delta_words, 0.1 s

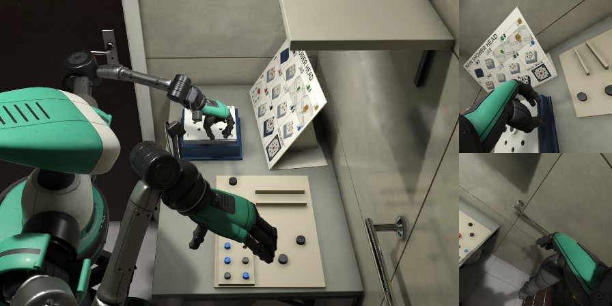R 8 669 491, 0 100 0, 100 0 1, 96, tips 15 -12 123, 21 106 124, 4 106 125, -13 107 122, -28 104 102. L -25 1028 1164, 2 100 2, -94 3 -34, 24, tips 15 -27 124, 24 -66 125, 6 -67 125, -10 -40 66, -21 -39 59. Base. Camera 1154, 1 69 72, 100 -1 0

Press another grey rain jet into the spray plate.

R right 0 L right 10 down 4 near 54 tipnear 1 cw 7 open 1t500500500i500500500m500500501r500500499l499500499 B500500500
